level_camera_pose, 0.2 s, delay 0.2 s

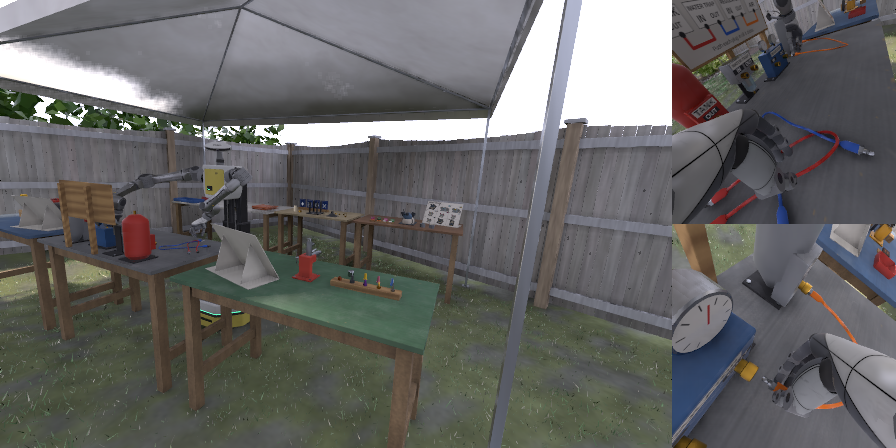R -1601 516 2022, 35 91 -20, -83 40 37, 9, tips 17 39 134, 25 64 135, 6 64 134, -11 47 60. L -980 500 1995, -6 98 20, 94 -2 35, 24, tips 15 -31 134, 26 -71 136, 7 -71 135, -11 -43 71. Base. Camera 586, 1 19 98, 100 -4 0
R100629755535591480417540537009t500500500i500500500m500500500r500500500 L255625749494598520594498535024t500500500i500500500m500500500r500500500 B500500500

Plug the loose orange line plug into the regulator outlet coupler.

R100629754536591480417541539000t499525489i498487495m500489495 Lt500501500r500499500
